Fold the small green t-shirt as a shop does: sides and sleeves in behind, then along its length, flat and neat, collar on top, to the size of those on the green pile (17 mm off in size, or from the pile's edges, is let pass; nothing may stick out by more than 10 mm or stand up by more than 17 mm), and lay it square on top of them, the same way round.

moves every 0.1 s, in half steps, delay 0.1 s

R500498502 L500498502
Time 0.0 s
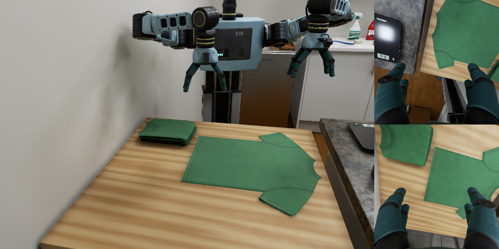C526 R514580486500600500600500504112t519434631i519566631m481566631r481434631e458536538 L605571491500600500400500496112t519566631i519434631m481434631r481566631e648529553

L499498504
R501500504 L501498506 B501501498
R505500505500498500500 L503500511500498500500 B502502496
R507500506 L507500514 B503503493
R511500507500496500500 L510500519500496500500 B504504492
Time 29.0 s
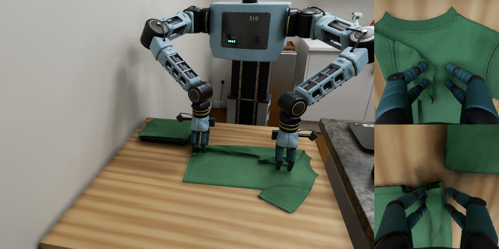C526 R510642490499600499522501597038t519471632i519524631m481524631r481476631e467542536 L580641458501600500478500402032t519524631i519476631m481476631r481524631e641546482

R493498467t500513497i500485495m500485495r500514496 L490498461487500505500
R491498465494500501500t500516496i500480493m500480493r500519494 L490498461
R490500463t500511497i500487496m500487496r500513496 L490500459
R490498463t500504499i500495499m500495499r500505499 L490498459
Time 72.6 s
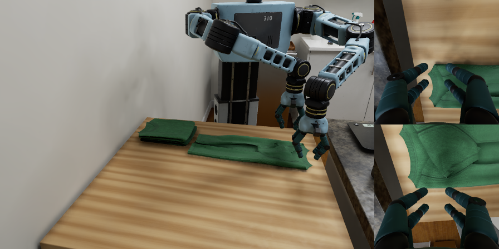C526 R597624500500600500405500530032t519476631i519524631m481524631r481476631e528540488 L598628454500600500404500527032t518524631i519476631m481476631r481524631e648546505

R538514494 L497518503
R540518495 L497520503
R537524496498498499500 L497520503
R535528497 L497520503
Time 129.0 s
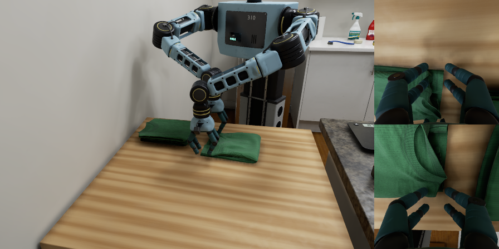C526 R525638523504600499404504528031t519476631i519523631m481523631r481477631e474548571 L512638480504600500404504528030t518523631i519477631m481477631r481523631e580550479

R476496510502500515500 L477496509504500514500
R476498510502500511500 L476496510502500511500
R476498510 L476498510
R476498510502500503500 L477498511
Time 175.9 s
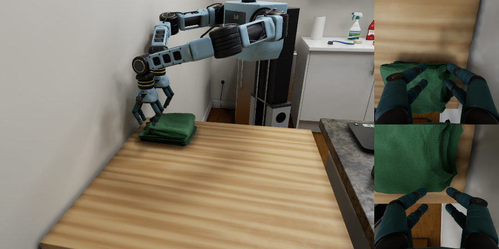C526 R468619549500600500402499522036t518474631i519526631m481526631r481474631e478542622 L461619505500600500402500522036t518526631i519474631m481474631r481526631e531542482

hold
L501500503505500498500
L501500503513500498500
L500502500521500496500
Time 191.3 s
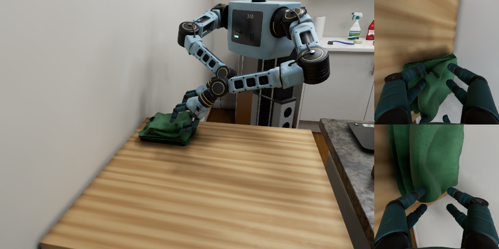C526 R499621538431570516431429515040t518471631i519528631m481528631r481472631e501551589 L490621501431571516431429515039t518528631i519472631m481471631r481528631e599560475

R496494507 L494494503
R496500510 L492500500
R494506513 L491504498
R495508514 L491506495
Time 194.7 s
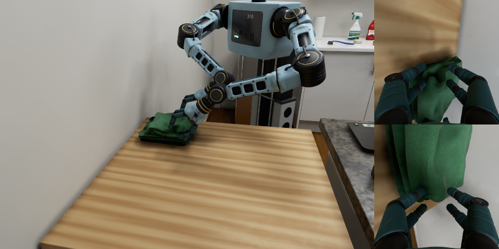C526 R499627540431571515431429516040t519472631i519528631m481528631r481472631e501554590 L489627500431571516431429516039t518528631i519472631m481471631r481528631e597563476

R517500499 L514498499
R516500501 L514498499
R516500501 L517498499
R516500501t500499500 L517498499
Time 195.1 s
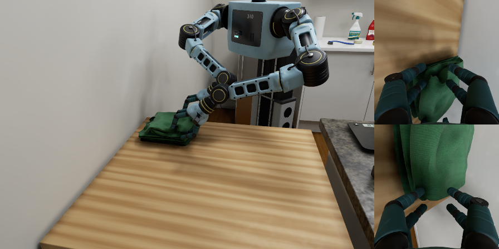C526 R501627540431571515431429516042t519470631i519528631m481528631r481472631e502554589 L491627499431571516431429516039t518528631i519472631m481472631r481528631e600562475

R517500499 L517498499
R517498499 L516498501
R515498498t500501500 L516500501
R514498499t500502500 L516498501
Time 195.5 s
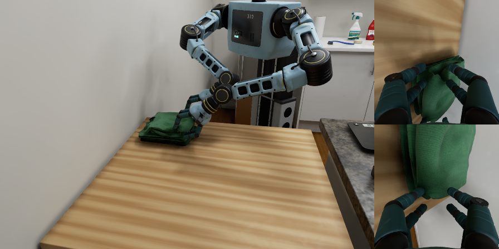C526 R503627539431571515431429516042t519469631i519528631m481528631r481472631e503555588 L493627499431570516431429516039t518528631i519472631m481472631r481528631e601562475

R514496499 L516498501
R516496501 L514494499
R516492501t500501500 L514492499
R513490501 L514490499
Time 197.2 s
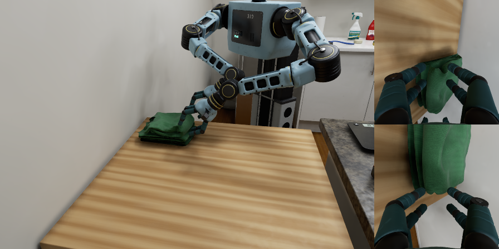C526 R508623538431571515431429516040t519472631i519527631m481528631r481473631e505554587 L498623497431571516431429516039t518527631i519473631m481472631r481527631e607559474

R503526503t500508498i500489497m500489497r500511497 L502526504t500493499i500510498m500510498r500489498
R500522503t500503501i500499501m500499501r500501501 L496522504t500497501i500501501m500502501r500499501
R497518503t500505499i500492498m500492498r500508498 L492516506t500495499i500508498m500508498r500492498
R492510506t500500501i500502501m500502501r500498501 L486510506t500500501i500498501m500499501r500502501
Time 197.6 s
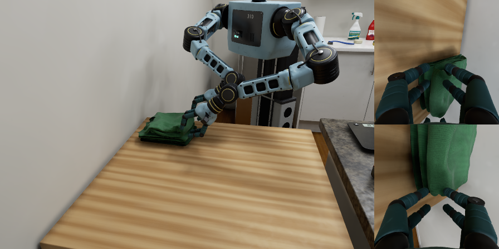C526 R508628538431570516432429516024t519479631i519519630m481519630r481481630e507557586 L498628498431571516431430516024t518521631i519481630m481480630r481519630e605561475

R486504506m500502501r500498501 L485504508i500498501
R483502507 L482500508
R483500507 L481498507
R483500507 L479498508
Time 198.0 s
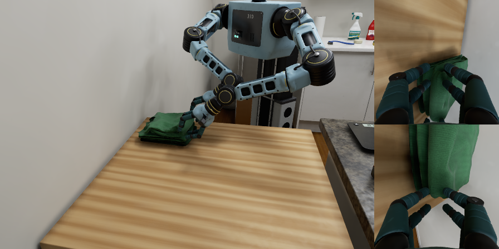C526 R506629538431570516431429516025t519479631i519520631m481520631r481480631e506557587 L495629498431571515431430516025t518521631i519480631m481480631r481520631e603562475

R483498507 L479498508
R483498507 L481498507e477500501
R485498508 L483498507
R489498506 L489498506
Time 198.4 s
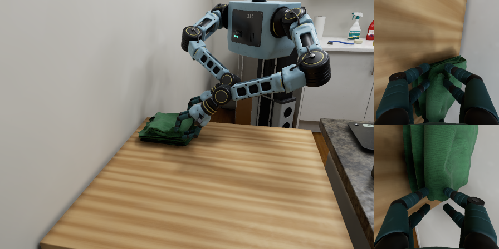C526 R503629539431570516431429516025t519479631i519520631m481521631r481480631e504556588 L492629499431571516431430516026t518521631i519479631m481479631r481520631e599563476

hold
hold
Rm500499500r500501500 Lt500499500i500501500r500499500
R500500503t500506499i500492498m500491498r500509498 Lt500495498i500506498m500506498r500494498
Rt500511496i500484494m500483494r500517494 L500500503t500499500i500501500m500500501r500499500
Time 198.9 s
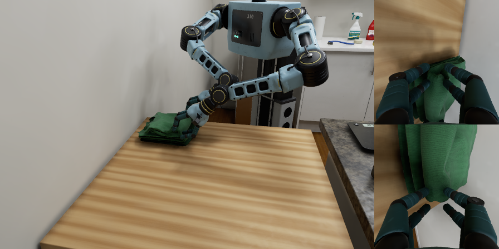C526 R502629539431570516431429516025t519479631i519520631m481520631r481480631e503556589 L491629499431571515431430516025t518521631i519479631m481480631r481520631e599563476

Rt500515495i500479492m500479492r500521492 Lt500495498i500507498m500507498r500493498
Lt500499501i500501501m500501501r500500501
R500500503t500506499i500492498m500493498r500507498 L499500504t500495499i500507498m500508498r500493498
Rt500502500i500497500m500498500r500502500 Lt500500501i500499501m500499501r500501501
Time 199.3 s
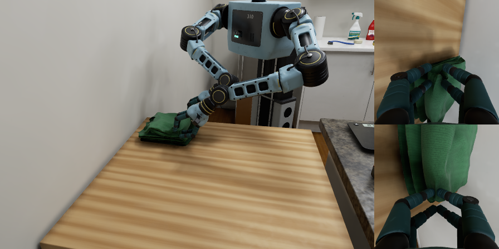C526 R502629539431570516431429516002t519490628i519507627m481506626r481494626e503556589 L491629499431571515431430516017t518517630i519484630m481484630r481516630e599563476

Rt500500501i500500501m500501501r500499501 Lt500495499i500508498m500508498r500492498
Ri500501502m500502502r500498502 Lt500502501i500497501m500497501r500503501
R500500503t500500501i500502502m500502502r500498502 Lt500501501i500498501m500499501r500502501
Rt500499501i500503502m500503502r500497502 Lt500498500i500502500m500503500r500498500
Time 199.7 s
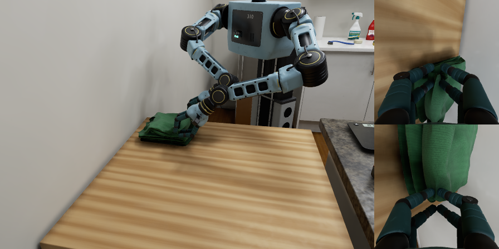C526 R502629539431570516431429516004t519489629i519509629m481508629r481492629e503556589 L490629499431571515431430516013t518516631i519486630m481486630r481514630e598563476

R499500504t500497502i500504502m500504502r500496502 L500500503t500497500i500501501m500501501r500499501
R497500503t500501500i500497500m500498500r500502500 Lt500494498i500507498m500508498r500492498
Rt500505498i500491497m500492497r500508497 Lt500499501i500500501m500500501r500500501
Rt500505498i500492497m500492497r500508497 L499500504t500495498i500507497m500508497r500493497
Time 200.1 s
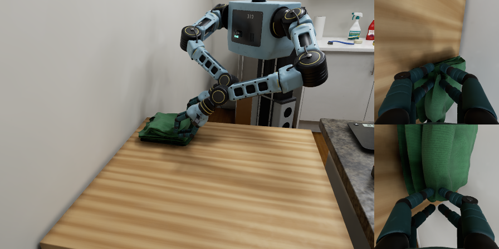C526 R502629539431570516431429516003t519489630i519508630m481508629r481492629e503556589 L490629499431571515431430516006t518511630i519489630m481489630r481511630e598563476

R500500503t500502500i500496499m500496499r500504499 Lt500502501i500498501m500497501r500502501
Rt500505499i500493497m500494498r500506498 Lt500499500i500501500m500502500r500499500
Rt500507497i500489495m500490496r500510496 Lt500497499i500504499m500507498r500493498
R500500503t500513494i500482490m500483491r500517491 L500500503t500497501i500502502m500504501r500496501
Rt500516492i500476486m500478487r500522487 Lt500497501m500504501
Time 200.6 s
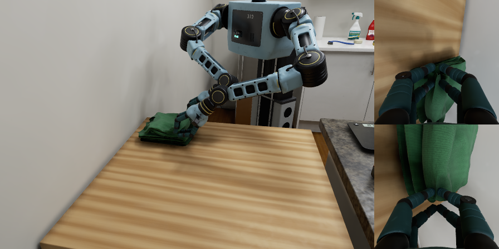C526 R502629539431570516431429516001t519490630i519508630m481506629r481494629e503556589 L490629500431571515431430516001t518509630i519492629m481491630r481511630e598563476

Rm500478487 Lt500498501i500501501m500499500r500501500
Rt500516492r500522487 Lt500496500i500504500
Lt500495500i500505500m500499499
Lt500495500i500505500
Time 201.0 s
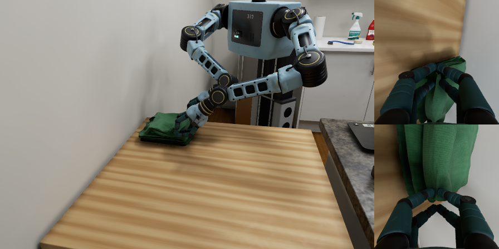C526 R502629539431570516431429516001t519490630i519507630m481505629r481495629e503556589 L490629500431571515431430516000t518506631i519493632m481490631r481512631e598563476

Lt500494500i500506500
Lt500496498i500505498m500503499r500497499
Lt500490495i500515492m500512495r500487495
Lt500484490i500525485m500522489r500477489
Lt500479487i500532479m500528484r500472484
Li500531480r500472484
Lt500480489
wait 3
R500490503 L503490503
R500482503 L507482501
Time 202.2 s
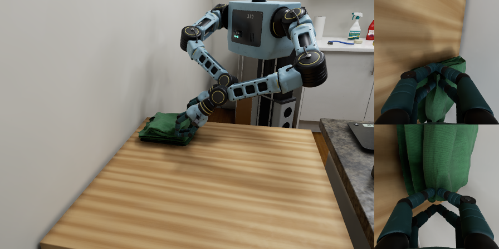C526 R502629539431570516431429516001t519490630i519507630m481505629r481495629e503556589 L490629500431571515431430516000t518503631i519494632m481492630r481510631e598563476

R499474504 L508472500
R499470504 L508468500
R499466504500500497500 L507466501
R497462503 L506464500499500499500
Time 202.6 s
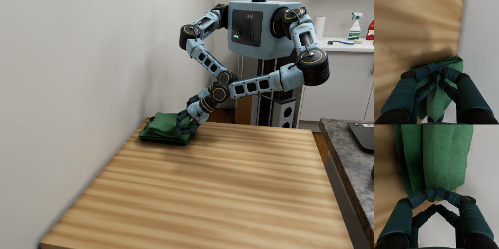C526 R501626540431571516431429516001t519490630i519507630m481505629r481495629e501554589 L491626499431571515431430516000t518503631i519494632m481492630r481510631e600561475

R496460504 L503460503
R493458505 L500458503500500497500
R490456505 L496456504
R488456508499500499500 L490456505
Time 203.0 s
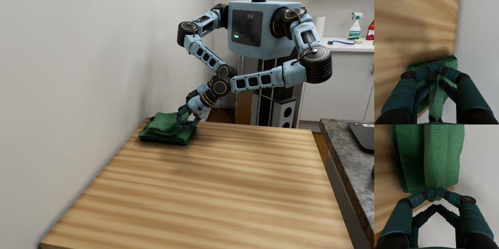C526 R501619540432571516430430516001t519490630i519507630m481505629r481495629e499550590 L491619499432572515430430516000t518503631i519494632m481492630r481510631e601559474

R483454507 L483454507
R481454507 L479452508
R478452507501500499500e482456511 L476450511499500499500
R476452508e486444506 L476450508
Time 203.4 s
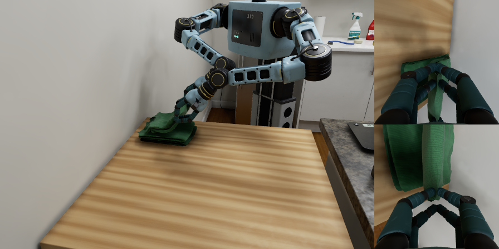C526 R498612540432572515430431516001t519490630i519507630m481505629r481495629e496545592 L489612499432572515430431516000t518503631i519494632m481492630r481510631e599557474

R476450508501500499500e489434506 L476450508500500497500e473482497
R476450508e488440511 L476448508e480488498
R475448510499500499500e488440513 L475448510e470484500
R475450510e489442515 L475448510499500499500e470484500
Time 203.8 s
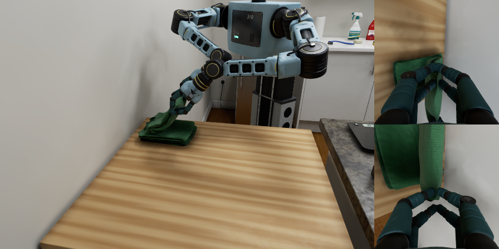C526 R494605541433573515429431516001t519490630i519507630m481505629r481495629e494537593 L485606500433573515429431516000t518503631i519494632m481492630r481510631e596555473

R472450510500500497500e490448518 L472448510499500499500
R472450510 L471448511
R469450510500500497500 L469450510500500497500
R468452512 L468450512
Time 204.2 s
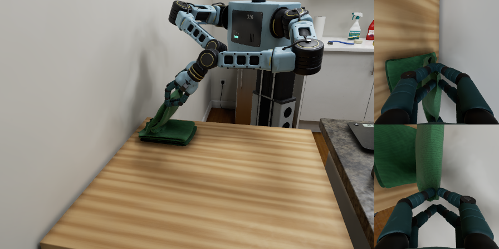C526 R490598542434573515428432516001t519490630i519507630m481505629r481495629e492529596 L481598501434574515428432516000t518503631i519494632m481492630r481510631e591553473

R465454512 L467454510
R462456512499502499500 L465456512499500499500
R462456512 L462456512499500499500
R461458510500500497500 L461458513
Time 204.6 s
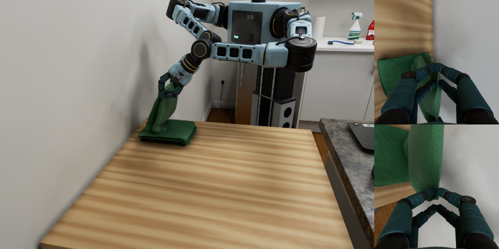C526 R484589544435574515428433517001t519490630i519507630m481505629r481495629e489523602 L475589503435574515428433517000t518503631i519494632m481492630r481510631e584550475

R460462512 L460460512
R458466513 L458466513
R458472513 L458470513499500499500
R458476513 L458474513
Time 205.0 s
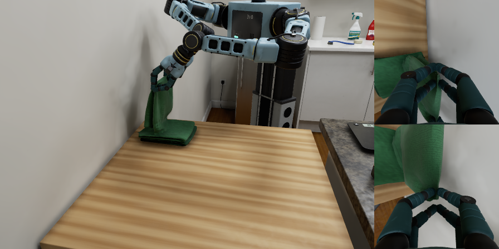C526 R477584545436575515427434516001t519490630i519507630m481505629r481495629e487520606 L468584504435575515427434517000t518503631i519494632m481492630r481510631e577548477

R457480512499500499500 L458478513
R455484514 L458482513
R455486514 L458486513501500499500
R458490513 L458488513
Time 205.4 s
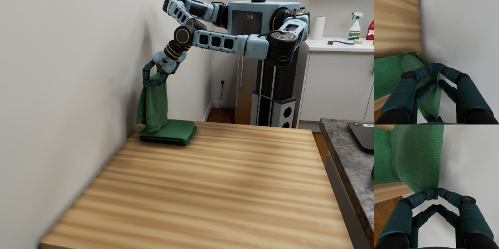C526 R470581547436576514426435517001t519490630i519507630m481505629r481495629e485519610 L461581506436575515427434517000t518503631i519494632m481492630r481510631e570547480

R461492513499500499500 L461490513499500499500
R462494512 L464492513
R467494510 L467496510
R469496510 L469496510
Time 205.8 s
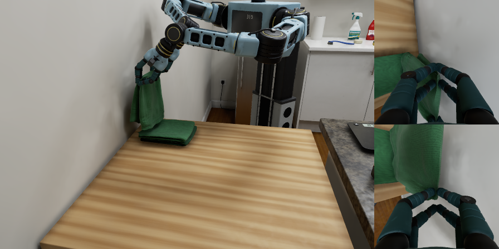C526 R463580548437576514426435517001t519490630i519507630m481505629r481495629e483519614 L454579508437576515426435517000t518503631i519494632m481492630r481510631e563546484

R472496510 L471496509500498500500
R475498507 L475496510
R483498507500500500500 L483498507
R490498505 L493498505500500500500
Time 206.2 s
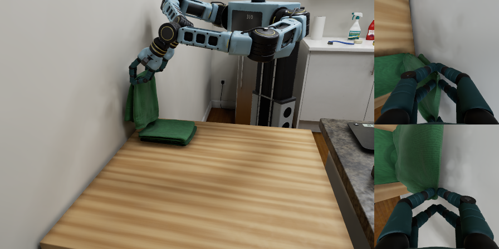C526 R459579549437576514426435517001t519490630i519507630m481505629r481495629e483519615 L450579509437576515426435517000t518503631i519494632m481492630r481510631e560546487

hold
hold
hold
hold
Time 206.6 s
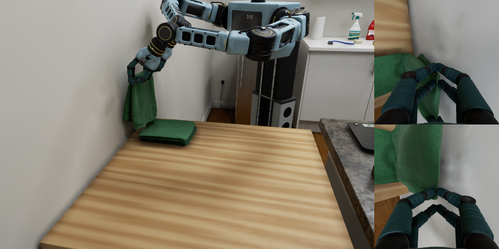C526 R458579550437576514426435517001t519490630i519507630m481505629r481495629e482519616 L449579509437576515426435517000t518503631i519494632m481492630r481510631e559545488

hold
R504500501
hold
hold
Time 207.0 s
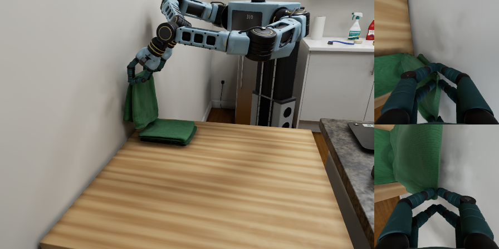C526 R458579550437576514426435517001t519490630i519507630m481505629r481495629e482519616 L449579509437576515426435517000t518503631i519494632m481492630r481510631e559545488

hold
R501498501
hold
hold
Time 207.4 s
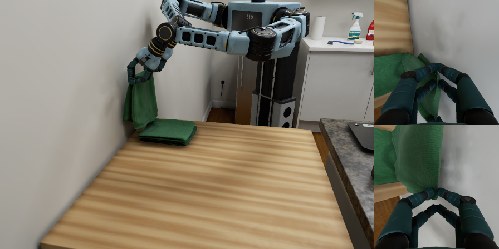C526 R458579549437576514426435517001t519490630i519507630m481505629r481495629e483519615 L449579509437576515426435517000t518503631i519494632m481492630r481510631e559545488

hold
hold
hold
hold
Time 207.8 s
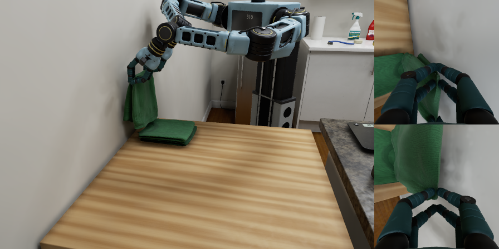C526 R458579549437576514426435517001t519490630i519507630m481505629r481495629e483519615 L449579509437576515426435517000t518503631i519494632m481492630r481510631e559545488

hold
hold
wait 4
R494490503 L493500502
R485482505 L485500505
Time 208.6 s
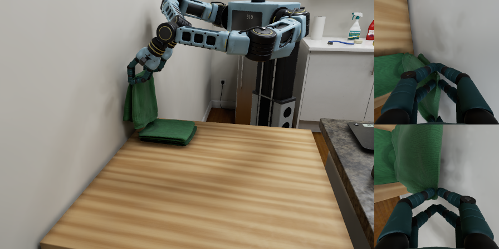C526 R458579549437576514426435517001t519490630i519507630m481505629r481495629e483519615 L449579509437576515426435517000t518503631i519494632m481492630r481510631e559545488

R479478505 L478502507
R478482507 L478502507
R481490507 L481506507500500503500
R482496505 L483510507
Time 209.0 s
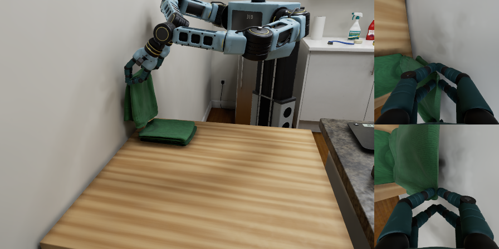C526 R454576550437576514426435517001t519490630i519507630m481505629r481495629e482518617 L445580510437576515425436517000t518503631i519494632m481492630r481510631e555545491

R486502506500500503500 L488514505
R490506505 L492518503
R497510503 L497520503
R504516501 L504522501
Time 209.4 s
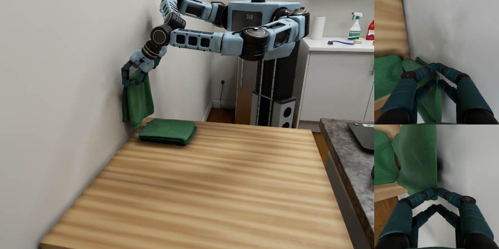C526 R452577550436576514426435517001t519490630i519507630m481505629r481495629e482518617 L443582510436576515426435517000t518503631i519494632m481492630r481510631e554546493

R511520499 L511522499500500503500
R518522498501500501500 L518522498
R525520496 L525522496
R531516496 L531518496
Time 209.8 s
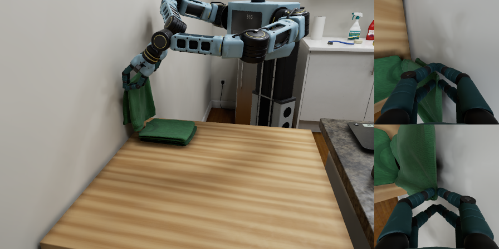C526 R453580550436575515426434517001t519490630i519507630m481505629r481495629e482520616 L444586510436575515427434517000t518503631i519494632m481492630r481510631e556549491

R538514494 L538514494
R544512494499500501500 L542512492500500503500
R548514492 L545512492
R551516492 L548514492
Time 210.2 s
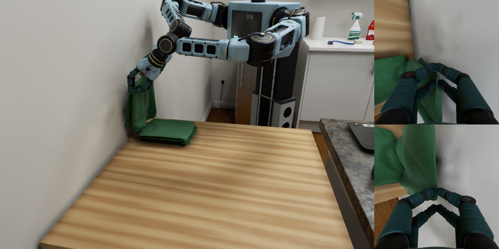C526 R459583549435575515427434517001t519490630i519507630m481505629r481495629e483520613 L449588508435574515427433517000t518503631i519494632m481492630r481510631e562551486

R550522489501500501500 L548518492
R551528492 L548524492
R552536490 L545530492
R553542492 L548536492500500500500
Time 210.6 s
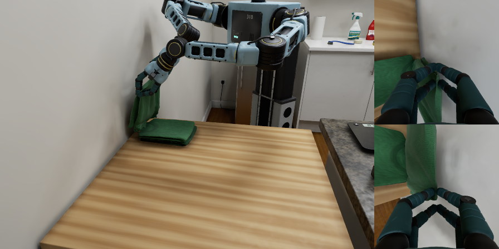C526 R467586547435574515427433516001t519490630i519507630m481505629r481495629e485522609 L457592507434574515428433517000t518503631i519494632m481492630r481510631e569553482

R555546490499500501500 L548542492
R555548490 L551544492501500501500
R558552490 L552546490
R560552490 L555546490
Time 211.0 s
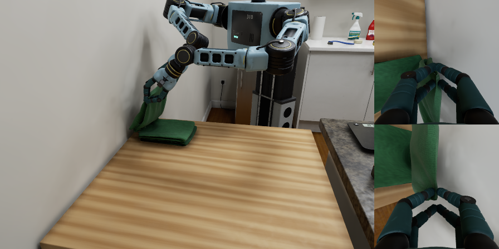C526 R475594545434574515428433516001t519490630i519507630m481505629r481495629e487527603 L464598505434574515428432516000t518503631i519494632m481492630r481510631e576555479

R563554490501500501500 L556548489
R565554488 L558548490499500501500
R563556490 L558548490
R562556488 L556548492500500503500
